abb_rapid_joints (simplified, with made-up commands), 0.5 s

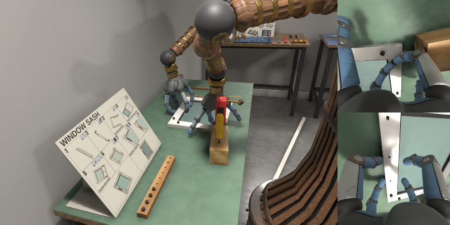R joints 20 78 -114 70 99 -70 -80, 697 -77 30, -23 3 -97, -60 78 17, 80, tips 0 -51 178, 48 0 178, 0 49 179, -50 -1 179. L joints 28 87 -130 115 66 -56 40, 504 89 23, 1 0 -100, -58 82 0, 6, tips 0 12 163, 134 0 167, 0 -13 163, -134 0 167. Torso joints 468. Base. Camera 442 1147 653, 23 -86 -46, -97 -23 -6
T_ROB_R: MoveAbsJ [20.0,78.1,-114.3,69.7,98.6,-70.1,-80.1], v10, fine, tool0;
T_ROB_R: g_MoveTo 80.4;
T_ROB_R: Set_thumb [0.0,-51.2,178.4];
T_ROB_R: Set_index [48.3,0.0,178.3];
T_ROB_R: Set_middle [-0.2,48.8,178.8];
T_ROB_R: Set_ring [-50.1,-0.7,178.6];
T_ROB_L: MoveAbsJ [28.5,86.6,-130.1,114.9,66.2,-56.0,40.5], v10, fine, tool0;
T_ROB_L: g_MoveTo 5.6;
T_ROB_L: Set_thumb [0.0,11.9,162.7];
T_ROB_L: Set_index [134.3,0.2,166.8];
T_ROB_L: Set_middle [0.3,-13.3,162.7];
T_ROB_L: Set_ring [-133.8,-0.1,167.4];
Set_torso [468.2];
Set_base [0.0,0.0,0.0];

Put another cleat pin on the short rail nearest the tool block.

T_ROB_R: g_MoveTo 79.5;
T_ROB_R: Set_thumb [0.0,-50.7,178.3];
T_ROB_R: Set_index [47.6,0.0,178.2];
T_ROB_R: Set_middle [-0.2,48.7,178.9];
T_ROB_R: Set_ring [-48.8,0.1,178.4];
T_ROB_L: MoveAbsJ [29.6,87.2,-130.0,114.7,67.0,-55.3,38.7], v30, fine, tool0;
T_ROB_L: g_MoveTo 0.0;
T_ROB_L: Set_thumb [0.0,8.5,160.4];
T_ROB_L: Set_index [121.5,0.2,174.4];
T_ROB_L: Set_middle [0.3,-7.9,159.3];
T_ROB_L: Set_ring [-125.1,-0.1,172.6];
